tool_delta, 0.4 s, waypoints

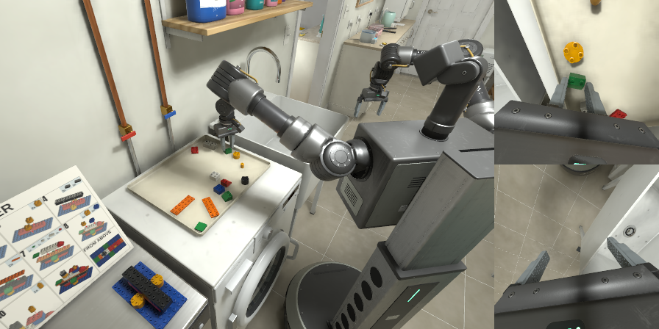R 608 591 1140, 0 100 0, -99 0 -15, 110. L -66 695 976, 0 100 0, -85 0 -53, 33. Base. Camera 733, 2 63 77, 100 -3 0

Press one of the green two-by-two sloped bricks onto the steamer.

R500499500 L500500502500500500467 B500500500
